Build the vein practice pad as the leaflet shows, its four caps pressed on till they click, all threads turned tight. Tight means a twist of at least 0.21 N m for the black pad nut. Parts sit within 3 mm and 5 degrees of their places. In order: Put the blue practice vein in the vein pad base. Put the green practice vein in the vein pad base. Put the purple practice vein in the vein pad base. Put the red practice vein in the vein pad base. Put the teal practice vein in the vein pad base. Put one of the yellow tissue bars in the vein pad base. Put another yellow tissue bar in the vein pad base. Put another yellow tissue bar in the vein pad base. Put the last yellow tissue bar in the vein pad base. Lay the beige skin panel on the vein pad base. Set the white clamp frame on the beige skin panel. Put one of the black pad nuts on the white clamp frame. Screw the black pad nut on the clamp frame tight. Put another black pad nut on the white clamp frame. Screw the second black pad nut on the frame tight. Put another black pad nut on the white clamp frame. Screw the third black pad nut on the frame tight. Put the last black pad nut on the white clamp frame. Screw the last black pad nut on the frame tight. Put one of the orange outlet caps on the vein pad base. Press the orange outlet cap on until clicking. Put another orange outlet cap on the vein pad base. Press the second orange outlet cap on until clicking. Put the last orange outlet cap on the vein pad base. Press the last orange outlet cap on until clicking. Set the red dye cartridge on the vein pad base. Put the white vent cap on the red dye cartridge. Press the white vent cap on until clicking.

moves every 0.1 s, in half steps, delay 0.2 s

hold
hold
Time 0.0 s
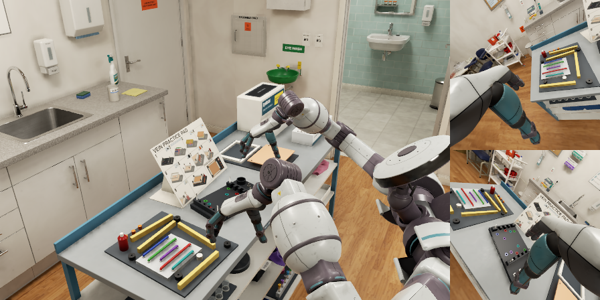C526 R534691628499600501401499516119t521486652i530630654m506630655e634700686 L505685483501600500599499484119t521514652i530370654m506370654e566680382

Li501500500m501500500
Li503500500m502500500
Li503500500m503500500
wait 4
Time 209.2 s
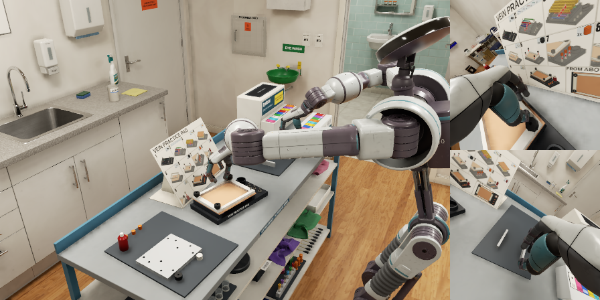C526 R579713721499600500417499556024t521535653i530580655m506580654e709643751 L489733655501600499594499534030t517464651i534414654m509414655e517646554

L529502517t503509502
L514500503t499509502
Lt498506501
Lt497502500
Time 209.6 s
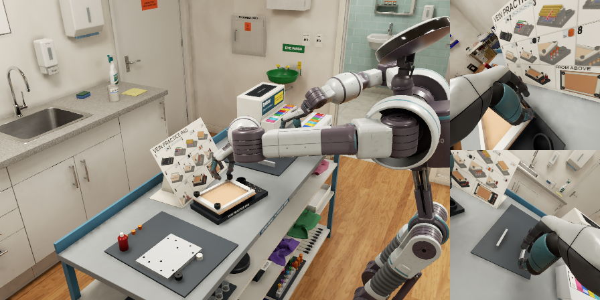C526 R580714721499600500417499556024t521535653i530580655m506580654e709643751 L494734661501600499593499536032t526467653i534414654m509414655e518648560

Lt496500500
Lt496499499
L504500500t496499499
L515500493500498500500t496499499e500494500
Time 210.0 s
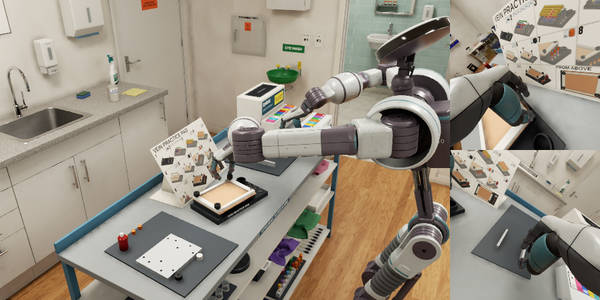C526 R579714721499600500417499556024t521535653i530580655m506580654e709643751 L494734660501600499593499536037t524471654i534414654m509414655e518648560

L527500484500496500500
L529500472500496500500
L517502463500496500500t495500500
L500500460498496500500t495499500
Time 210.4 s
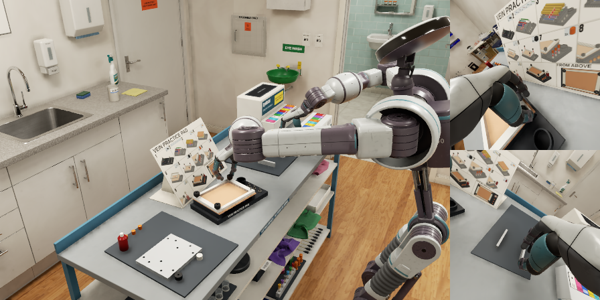C526 R579714721499600500417499556024t521535653i530580655m506580654e709643751 L498734659501600500592499538037t523471653i534414654m509414655e518647560

L481500462498496500500t496497500
L468500473500496500500
L457502484500496500500t501495500e497492488
L459500506500496500500t503496500
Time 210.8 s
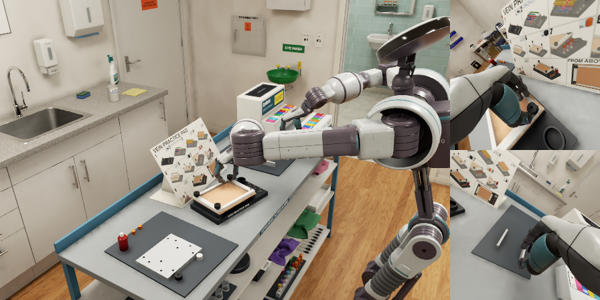C526 R580714721499600500417499556024t521535653i530580655m506580654e709643751 L497734652500600499591500540038t517472653i534414654m509414655e517648554

L466500525500496500500t505495500
L484498541500494500500t506497500
L504500547t508501500
L525502540500496500500t507505501
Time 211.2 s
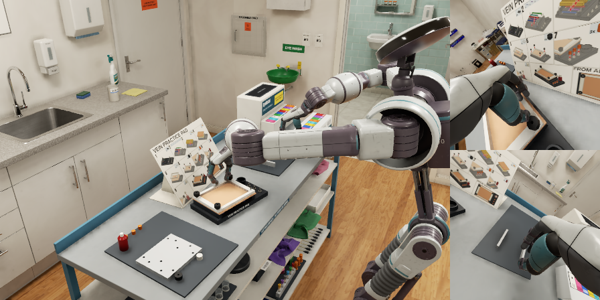C526 R579713721499600500417499556024t521535653i530580655m506580654e709643751 L490734653501600499590499543031t516465652i534414654m509414655e517647554

L540502526500496500500t504508501
L546502506500496502500t501510502e503500512
L541500488500496502500t498509501e500498498
L529500470500496500500t497506501e498496482
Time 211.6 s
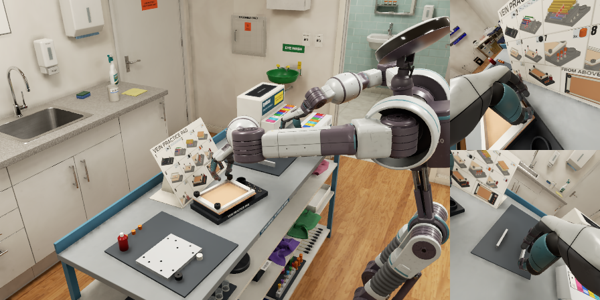C526 R579714721499600500417500556024t521535653i530580655m506580654e709643751 L494734660501600499589499546032t526466653i534414654m509414655e518649561

L515502461500496498500t497503500
L495502461500496500500t497499500
L479500466500496500500
L466502477498494500500t498496499
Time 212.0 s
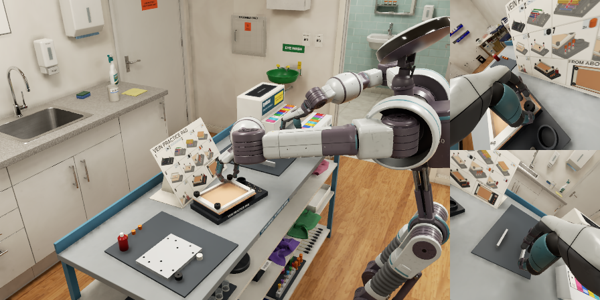C526 R580714721499600500417499556024t521535653i530580655m506580654e709643751 L500734654501600500588500548040t523475654i534414654m509414655e518648559

L457500488t500493499
L455500510500496500500t503492499
L463500531500494500500t506492500e503498532
L486502547500494500500t508495500e506500549
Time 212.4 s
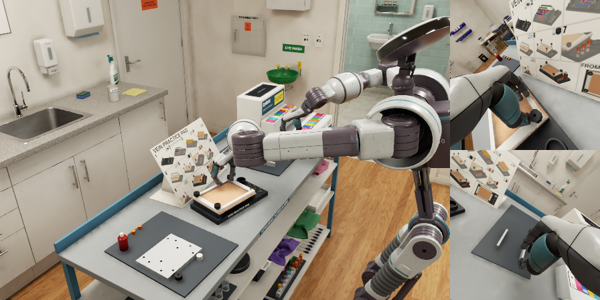C526 R580714721499600500417499556024t521535653i530580655m506580654e709643751 L495734650501600499586500550041t516475653i534414654m509414655e517648554

L510502551500494500500t507500501e508502551
L529502539t505504501
L542500524500496500500t502508501
L542500500t499507501
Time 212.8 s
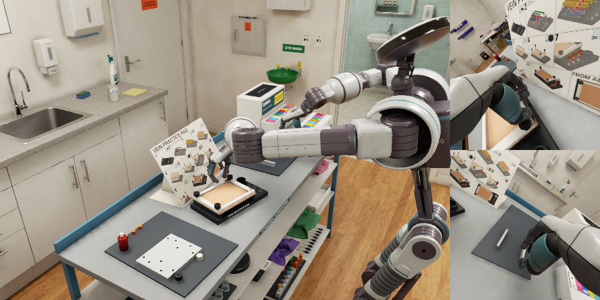C526 R579714721499600500417499556024t521535653i530580655m506580654e708643751 L491734657501600499584499554029t524463652i534414654m509414655e518648561

L539498487500496500500t497506501
L531500491t497504501
L524500504t496502500
L513500509500500500500t497500500
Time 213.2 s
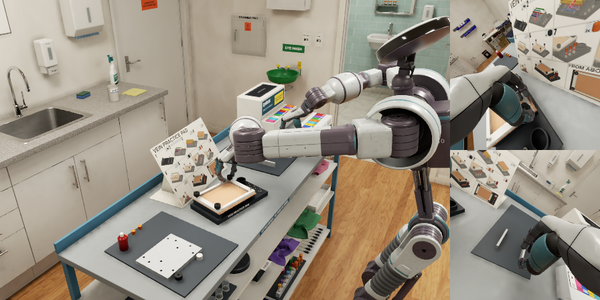C526 R580714721499600500417499556024t521535653i530580655m506580654e709643751 L499734657501600499583500556037t525471654i534414654m509414655e519650563

L505500507t498498500
hold
hold
hold
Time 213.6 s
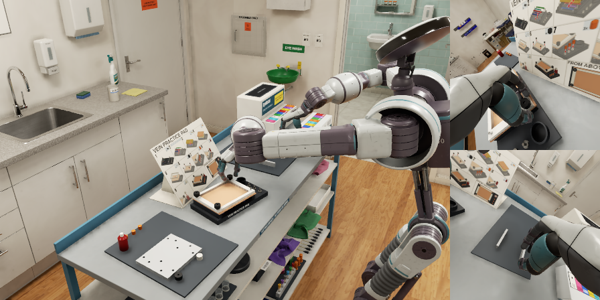C526 R580714721499600500417499556024t521535653i530580655m506580654e709643751 L502734659501600499583500556037t521471654i534414654m509414655e519651564

Lt500495500i500502501m500504500
Lt500492500i500506501m500507500
Li500509500m500510500
Lt500494500m500505500
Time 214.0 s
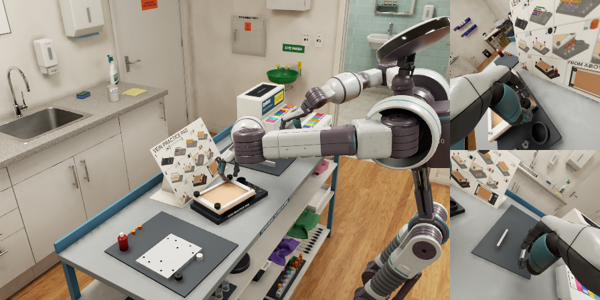C526 R579714721499600500417499556024t521535653i530580655m506580654e709643751 L502734658501600499583500556032t521468654i534415655m509416655e519651564

Lt500495499i500507499m500500499
Lt500494498i499503499m500503498
Lt501487496i499506498m500507497
Lt501487496
L502500500500510500500t501486496i499507498m499508498
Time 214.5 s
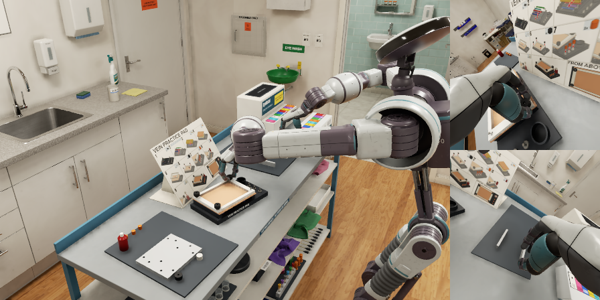C526 R579714721499600500417499556024t521535653i530580655m506580654e709643751 L502734658501600499583500556020t522462653i534422655m509421654e519651564

L502498500500530500500e494482479
L502498500500550502500m499508497
L500498498500564502500t501486496i498508498
L500498498500570500500t500487496m500507497e490472435
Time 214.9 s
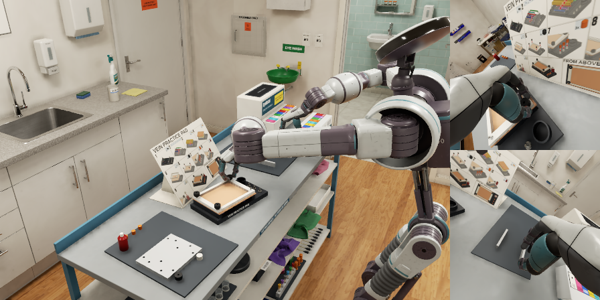C526 R579714721499600500417499556024t521535653i530580655m506580654e709643751 L502734658501600499589500545018t522461653i534422655m509422655e518649562

L500498496502574500500
L500498496502578500500t499485495i499509497e493472421
L500498496502582500500t500483495i499510497m500507497
L498498496500582498500t499481494i499511496m500508497e499476422
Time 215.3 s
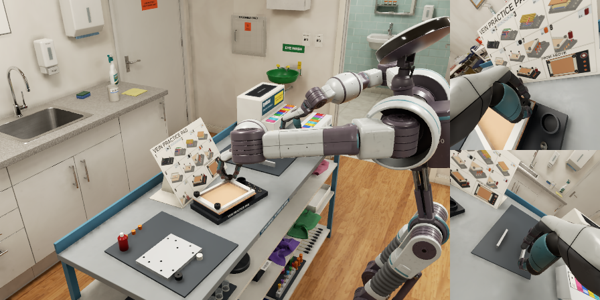C526 R579714721499600500417499556024t521535653i530580655m506580654e709643751 L502734658499600498600501504018t523461653i533421655m508423654e516644551

L498498496500582498500
L496498496502582498500t497482494i498512496e504476434
L496498498502580498500i498511497
L496498498502578498500e503466464
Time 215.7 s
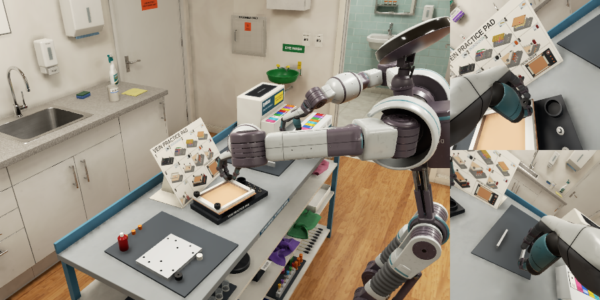C526 R579714721499600500417499556024t521535653i530580655m506580654e709643751 L502735657499600498583500444016t525459653i534421654m508424654e516640537

L498498498502576498500t494484495m500505498e501454484
L498498500502558500500e502446502
L498498500502530500500
Lt492486495m501504498
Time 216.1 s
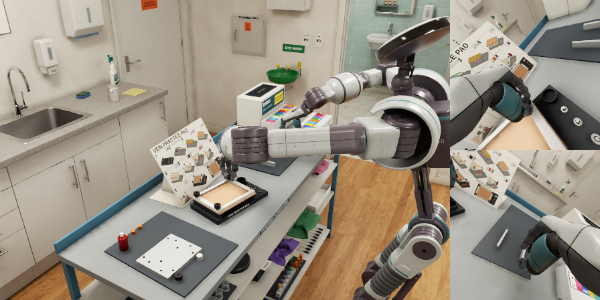C526 R579714721499600500417499556024t521535653i530580655m506580654e709643751 L501735657499600499543500410015t526458653i534420655m508425654e516633529

L500498500500502498500
Lt491487495m501503498
Lt490488495
Li498511497m501502499
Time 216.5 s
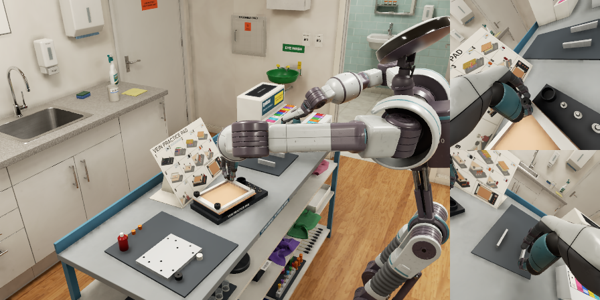C526 R579714721499600500417499556024t521535653i530580655m506580654e709643751 L501735657499600500536500407015t526458653i534420655m508425654e517629530

Lt491487495
L502496500t492485495i498512496m501503499
L502494500
hold
hold
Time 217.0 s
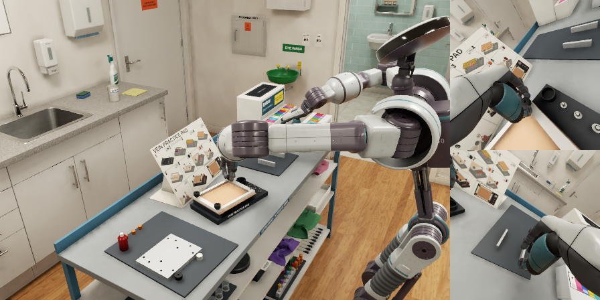C526 R579714721499600500417499556024t521535653i530580655m506580654e709642751 L501735657499600500537500407016t524459652i534420655m509425654e517629530

Lt496492497i499506498m500502499
Lt500499500i500500501m500499500
Lt500501500i500499500
Lm500499500
Lt500500499i500500499
Lt500501500i500499500m500499500
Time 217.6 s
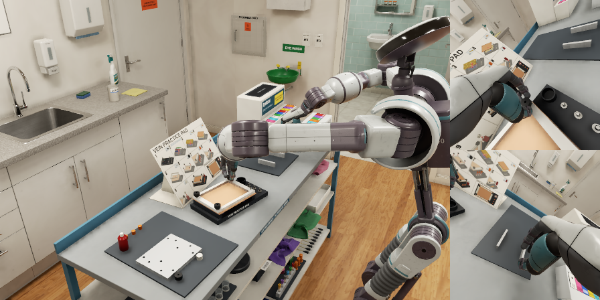C526 R579714721499600500417499556024t521535653i530580655m506580654e709642751 L501734657499600500536500407019t524461653i535419655m508423654e517629530

Lt500505500i500495500m500495500
Lt498508500i499494500m501491500
Li499497500m501490500
Lt498504500m501495500
Li500501500m500499500
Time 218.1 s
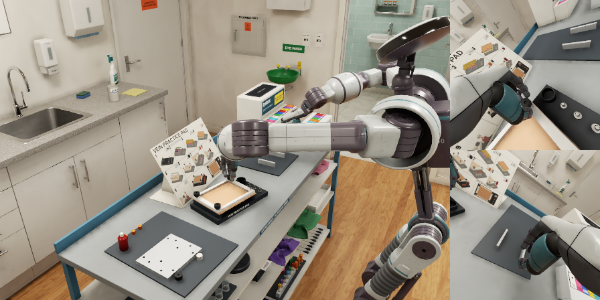C526 R579714721499600500417499556024t521535653i530580655m506580654e709642751 L501734657499600500536500407029t523465653i534415655m508418654e517628530

Lm500502500
L500490500t500501500m500501500
L500472500
L497454492500490500500
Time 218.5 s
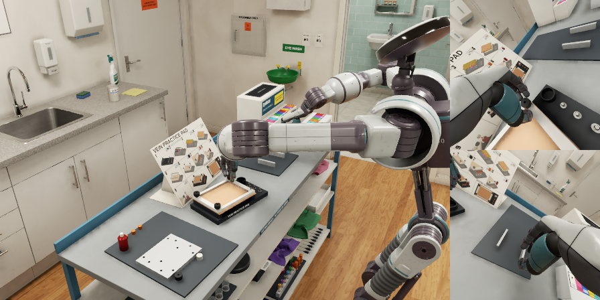C526 R579714721499600500417499556024t521535653i530580655m506580654e709643751 L501734657499600500536500407035t521469653i534414655m509414654e517628530

L494444477500474500500
L486446455500464500500e509482449
L476456430500460500500e512486433
L470474409500460500500e517494421
